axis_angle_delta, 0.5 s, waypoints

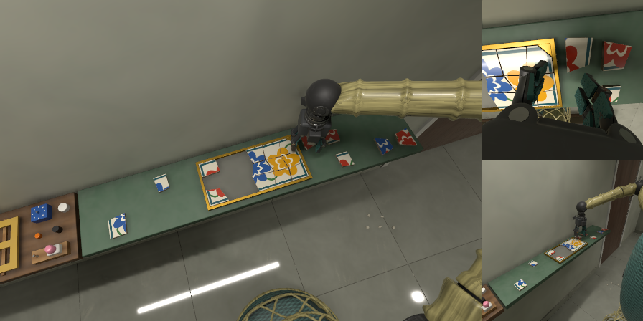R 633 -282 64, 0 1 -100, -47 -88 -1, 62. Base. Camera 320 42 856, 39 -13 -91, -39 -92 -4

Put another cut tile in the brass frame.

position: 1.1 -11.4 -1.1; rotation: -0.02 0.00 1.00 27.3
base: 0.0 0.0 0.0
